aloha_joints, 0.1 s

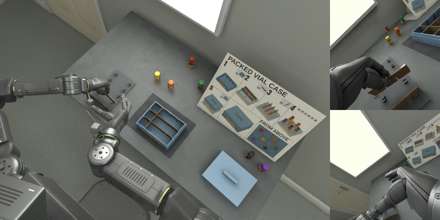R joints 129 27 -95 129 -124 61 3, 425 97 382, 29 92 -28, 89 -36 -27, 81, tips 13 -10 103, 18 89 104, 3 90 105, -11 90 102, -24 88 86. L joints 78 74 -86 118 57 -55 50, 507 283 77, 1 -6 -100, -100 8 -1, 0, tips 13 -34 104, 21 -44 106, 5 -44 105, -8 -34 49, -17 -34 44. Torso joints 684. Base. Camera 294 -228 1093, 29 23 -93, 62 -78 0
[1.357, 1.285, -1.500, 2.064, 1.003, -0.968, 0.881, 0.00, 0.013, -0.034, 0.104, 0.021, -0.044, 0.106, 0.005, -0.044, 0.105, -0.008, -0.034, 0.049, -0.017, -0.034, 0.044, 2.257, 0.469, -1.655, 2.250, -2.158, 1.069, 0.050, 1.00, 0.013, -0.010, 0.103, 0.018, 0.089, 0.104, 0.003, 0.090, 0.105, -0.011, 0.090, 0.102, -0.024, 0.088, 0.086, 0.684, 0.000, 0.000, 0.000]

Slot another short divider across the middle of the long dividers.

[1.395, 1.214, -1.501, 2.032, 1.118, -0.932, 0.683, 0.00, 0.016, -0.047, 0.099, 0.018, -0.037, 0.103, 0.005, -0.038, 0.102, -0.008, -0.034, 0.049, -0.017, -0.034, 0.044, 2.256, 0.469, -1.656, 2.251, -2.159, 1.069, 0.052, 1.00, 0.013, -0.010, 0.103, 0.018, 0.089, 0.104, 0.003, 0.090, 0.105, -0.011, 0.090, 0.102, -0.024, 0.088, 0.086, 0.685, 0.000, 0.000, 0.000]
